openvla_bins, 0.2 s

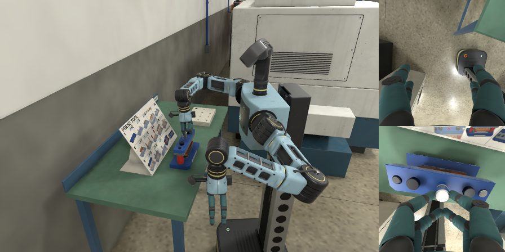R -8 35 1452, 12 88 46, 8 -47 88, 20, tips 18 -17 131, 19 19 131, -19 7 127, -19 -6 127. L 89 269 887, 3 88 47, -1 -47 88, 112, tips 19 66 131, 19 -66 131, -19 -66 131, -19 66 131. Base. Camera 1738, -3 -88 -47

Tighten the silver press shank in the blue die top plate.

126 131 123 131 204 168 13 129 127 128 128 129 128 128 129 128 128 127 128 128 128 128 128 128 128 255 128 128 128 128 128 128 128 128 128 128 128 128 128 128 128
